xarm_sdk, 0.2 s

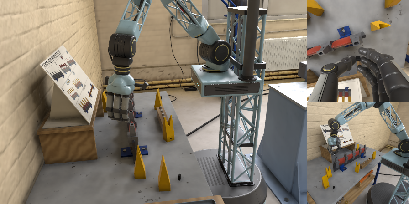R 550 516 212, 11 -1 -99, 25 97 2, 10, tips 0 -17 175, 30 9 177, 0 17 179, -30 7 178. Camera 425 1503 660, -1 -93 -37, -100 2 -4
arm.set_servo_cartesian([549.5, 516.3, 211.6, 179.1, 6.5, 165.1])
arm.set_gripper_position(56)
arm.move_thumb(0.0, -16.8, 175.5)
arm.move_index(30.3, 9.5, 177.3)
arm.move_middle(0.0, 16.5, 178.6)
arm.move_ring(-30.3, 6.9, 177.8)

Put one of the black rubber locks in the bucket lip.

arm.set_servo_cartesian([528.7, 517.9, 222.4, 178.6, 6.4, 175.1])
arm.set_gripper_position(0)
arm.move_thumb(0.0, -13.4, 174.3)
arm.move_index(30.3, 9.5, 177.2)
arm.move_middle(0.0, 11.6, 176.8)
arm.move_ring(-30.3, 6.6, 177.7)
